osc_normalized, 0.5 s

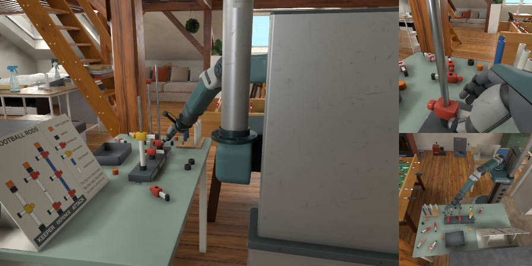R 650 561 79, 0 64 -77, 100 2 1, 36, tips 15 21 124, 21 72 125, 5 73 125. Base. Camera -611 123 504, 94 20 -28, 21 -98 0

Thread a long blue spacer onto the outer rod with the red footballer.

[-0.180, -0.347, 0.359, -0.268, -0.164, 0.209, 0.38, 0.001, 0.020, 0.000, 0.000, -0.008, 0.000, -0.001, -0.014, 0.000, 0.000, 0.000, 0.000]
